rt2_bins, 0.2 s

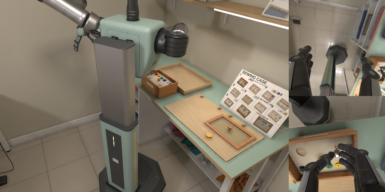R 492 128 139, 0 -1 -100, 53 85 -1, 12, tips 0 -15 145, 23 12 146, 0 15 147, -23 12 146. L 198 529 369, 1 0 -100, 90 -43 1, 126, tips 0 76 145, 23 -74 147, 0 -74 147, -23 -74 147. Base. Camera -831 -583 917, 72 41 -56, 51 -86 2

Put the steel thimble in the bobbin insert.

0 128 130 126 128 128 128 255 128 128 128 128 128 128 128 128 128 128 128 128 128 127 128 128 128 128 0 128 128 128 128 128 128 128 128 128 128 128 128 128 128 128
